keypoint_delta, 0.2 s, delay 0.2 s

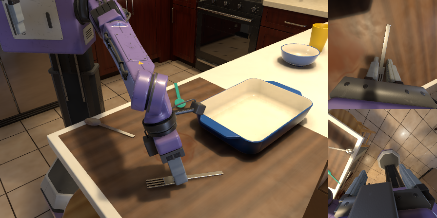R -431 208 716, 0 100 0, -99 0 10, 94. L 28 458 431, 28 95 -12, 19 -18 -97, 24. Camera 1398, -1 55 84, 100 1 0

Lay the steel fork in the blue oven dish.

R500500500 L500502500497503516503497483
